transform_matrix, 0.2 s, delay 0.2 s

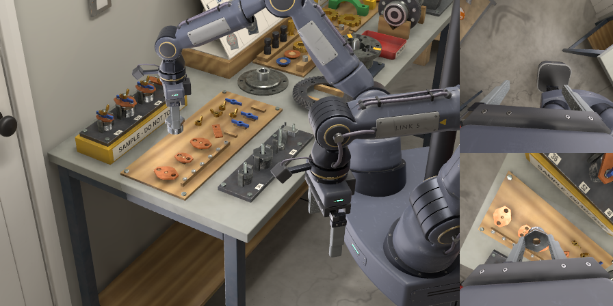R 509 -430 119, 0 0 -100, -5 -100 0, 45. L 342 285 309, 0 0 -100, 0 -100 0, 110. Base. Camera 718 1267 1210, -17 -80 -58, -98 21 -1
right matrix: 0.999 -0.049 0.002 0.509 -0.049 -0.999 0.000 -0.430 0.002 0.000 -1.000 0.119; gripper: 0.045
left matrix: 1.000 0.000 -0.003 0.342 0.000 -1.000 0.000 0.285 -0.003 0.000 -1.000 0.309; gripper: 0.110
base: 0.000 0.000 0.000

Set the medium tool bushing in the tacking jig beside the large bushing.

right matrix: 0.998 0.066 -0.003 0.408 0.066 -0.998 0.000 -0.414 -0.004 0.000 -1.000 0.127; gripper: 0.035
left matrix: 1.000 0.000 -0.001 0.342 0.000 -1.000 0.000 0.285 -0.001 0.000 -1.000 0.309
